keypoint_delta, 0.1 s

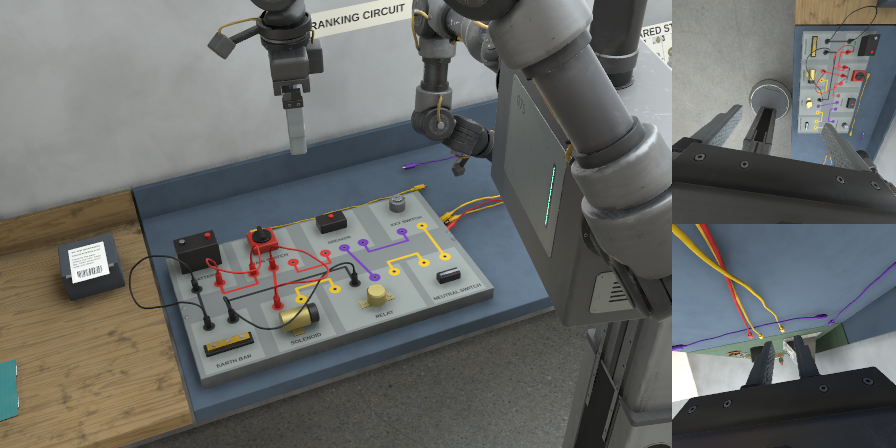R 375 1043 1513, 69 60 39, -48 -2 88, 28. L -87 546 904, 0 100 0, -12 0 99, 110. Base. Camera 1135, -3 63 78, 100 5 0

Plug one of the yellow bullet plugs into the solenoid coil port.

R573506524496504501494505500 L500500500 B500500500
